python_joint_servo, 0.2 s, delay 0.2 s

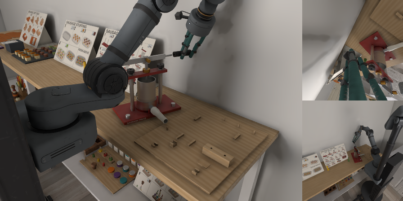R joints 27 -16 35 63 2 94 -25, 671 -4 242, 16 48 -86, -28 -82 -50, 37. Torso joints 764. Base. Camera -152 -612 546, 62 62 -47, 71 -71 0
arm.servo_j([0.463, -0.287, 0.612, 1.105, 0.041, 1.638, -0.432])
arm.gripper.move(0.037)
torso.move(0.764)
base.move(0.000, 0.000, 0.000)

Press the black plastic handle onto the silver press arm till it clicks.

arm.servo_j([0.471, -0.309, 0.550, 1.217, 0.094, 1.518, -0.403])
arm.gripper.move(0.000)
